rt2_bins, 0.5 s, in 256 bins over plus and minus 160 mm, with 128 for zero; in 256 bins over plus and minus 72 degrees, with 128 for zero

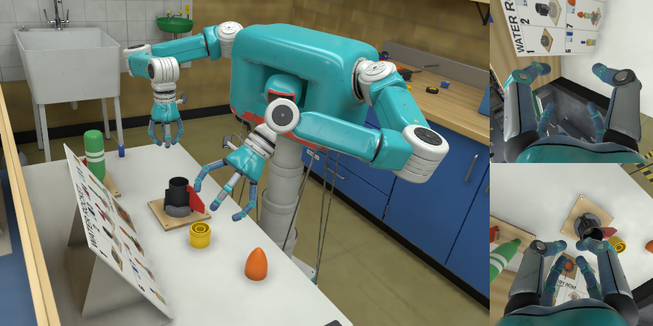R 407 -165 975, -1 4 -100, 51 86 3, 24, tips 0 -18 123, 18 0 123, 0 19 123, -19 0 123. L 584 228 1049, 62 -16 -77, -70 -55 -45, 82, tips 0 48 123, 47 0 123, 0 -48 123, -47 0 123. Base. Camera 1068 689 1512, -67 -56 -48, -67 74 9

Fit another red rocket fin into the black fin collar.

0 149 20 139 127 127 158 207 128 128 128 128 128 128 128 128 128 128 128 128 128 128 128 128 128 128 89 128 128 128 128 128 128 128 128 128 128 128 128 128 128 128
